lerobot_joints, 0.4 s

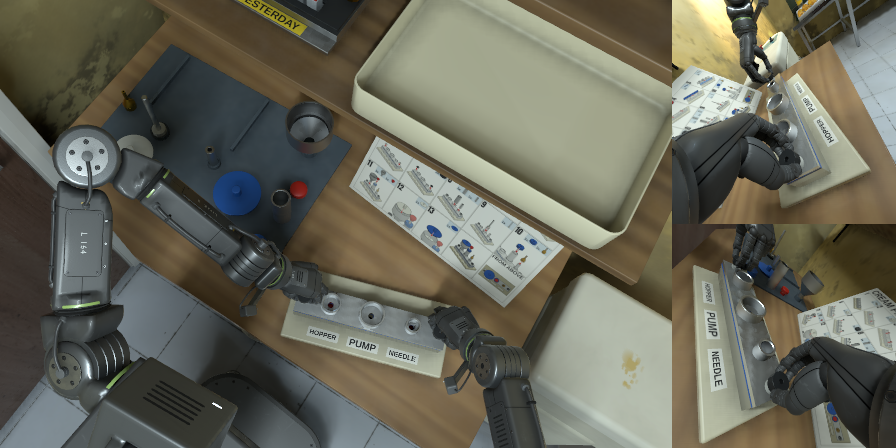R joints 109 64 -116 108 113 -44 -30, 494 -212 90, 0 1 -100, 45 89 1, 17, tips 12 26 103, 20 57 105, 4 55 105, -9 35 47, -18 35 42. L joints 121 38 -128 134 65 -33 51, 389 39 90, 0 0 -100, -54 84 0, 17, tips 17 -25 104, 20 -54 105, 5 -55 105, -8 -35 48, -18 -35 43. Torso joints 724. Base. Camera 182 -125 1251, 29 17 -94, 60 -79 5
{"right_j1.pos": 108.7, "right_j2.pos": 63.7, "right_j3.pos": -116.4, "right_j4.pos": 107.9, "right_j5.pos": 113.1, "right_j6.pos": -44.4, "right_j7.pos": -30.3, "right_grip.pos": 21, "right_thumb_x.pos": 11.8, "right_thumb_y.pos": 26.1, "right_thumb_z.pos": 103.4, "right_index_x.pos": 19.7, "right_index_y.pos": 56.6, "right_index_z.pos": 104.9, "right_middle_x.pos": 4.2, "right_middle_y.pos": 55.1, "right_middle_z.pos": 105.0, "right_ring_x.pos": -8.7, "right_ring_y.pos": 35.2, "right_ring_z.pos": 47.4, "right_little_x.pos": -18.3, "right_little_y.pos": 35.4, "right_little_z.pos": 42.4, "left_j1.pos": 121.5, "left_j2.pos": 38.4, "left_j3.pos": -127.5, "left_j4.pos": 134.1, "left_j5.pos": 64.8, "left_j6.pos": -32.7, "left_j7.pos": 51.4, "left_grip.pos": 21, "left_thumb_x.pos": 16.7, "left_thumb_y.pos": -24.8, "left_thumb_z.pos": 104.0, "left_index_x.pos": 20.3, "left_index_y.pos": -53.7, "left_index_z.pos": 105.0, "left_middle_x.pos": 5.1, "left_middle_y.pos": -54.6, "left_middle_z.pos": 104.5, "left_ring_x.pos": -8.1, "left_ring_y.pos": -34.6, "left_ring_z.pos": 48.0, "left_little_x.pos": -18.2, "left_little_y.pos": -34.7, "left_little_z.pos": 43.2, "t1.pos": 724.2, "forward.pos": 0.0, "left.pos": 0.0, "turn_left.pos": 0.0}

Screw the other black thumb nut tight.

{"right_j1.pos": 109.9, "right_j2.pos": 64.0, "right_j3.pos": -117.6, "right_j4.pos": 109.3, "right_j5.pos": 109.9, "right_j6.pos": -43.0, "right_j7.pos": -24.4, "right_grip.pos": 3, "right_thumb_x.pos": 18.3, "right_thumb_y.pos": 55.4, "right_thumb_z.pos": 89.2, "right_index_x.pos": 17.5, "right_index_y.pos": 41.1, "right_index_z.pos": 99.7, "right_middle_x.pos": 4.6, "right_middle_y.pos": 40.3, "right_middle_z.pos": 98.3, "right_ring_x.pos": -8.9, "right_ring_y.pos": 35.4, "right_ring_z.pos": 47.3, "right_little_x.pos": -18.0, "right_little_y.pos": 35.4, "right_little_z.pos": 42.2, "left_j1.pos": 121.2, "left_j2.pos": 38.9, "left_j3.pos": -127.2, "left_j4.pos": 133.0, "left_j5.pos": 69.6, "left_j6.pos": -30.9, "left_j7.pos": 43.5, "left_grip.pos": 2, "left_thumb_x.pos": 13.7, "left_thumb_y.pos": -55.8, "left_thumb_z.pos": 89.0, "left_index_x.pos": 17.8, "left_index_y.pos": -39.2, "left_index_z.pos": 99.2, "left_middle_x.pos": 4.9, "left_middle_y.pos": -39.6, "left_middle_z.pos": 97.6, "left_ring_x.pos": -8.2, "left_ring_y.pos": -34.7, "left_ring_z.pos": 48.1, "left_little_x.pos": -17.9, "left_little_y.pos": -34.7, "left_little_z.pos": 43.0, "t1.pos": 724.2, "forward.pos": 0.0, "left.pos": 0.0, "turn_left.pos": 0.0}
